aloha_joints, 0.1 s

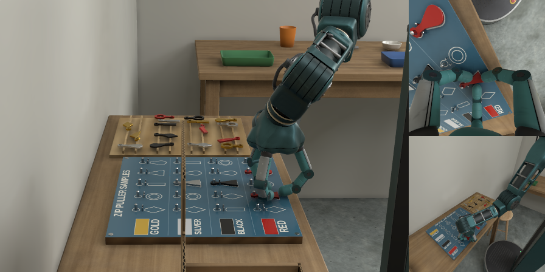R joints -65 21 61 -33 -105 -58, 291 311 815, 0 0 -100, -50 86 0, 20, tips 0 -18 137, 16 9 137, -16 9 137. Torso joints 787. Base. Camera 461 1393 1302, -4 -94 -33, -100 4 2
[-1.130, 0.371, 1.067, -0.581, -1.831, -1.005, 0.14, 0.000, -0.018, 0.137, 0.016, 0.009, 0.137, -0.016, 0.009, 0.137, 0.787, 0.000, 0.000, 0.000]

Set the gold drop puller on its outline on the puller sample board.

[-1.130, 0.371, 1.067, -0.581, -1.831, -1.004, 0.16, 0.000, -0.020, 0.137, 0.017, 0.010, 0.137, -0.017, 0.010, 0.137, 0.787, 0.000, 0.000, 0.000]
